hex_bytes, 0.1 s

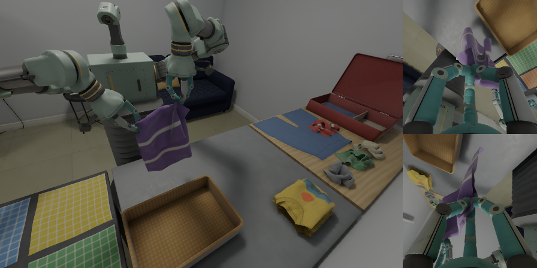R -197 347 464, 50 84 21, -40 1 92, 2, tips 0 -6 148, 7 7 149, -8 7 148. L -49 269 539, 0 100 0, 31 0 -95, 0, tips 0 10 143, 5 -2 141, -7 -4 142. Base. Camera 1492, 5 61 79, 100 -8 0

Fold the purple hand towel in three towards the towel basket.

7FA7EF7B87E88787F6AA88008008008008008008008008007F87FF8248187F77BAD96800800800800800800800800800800800800
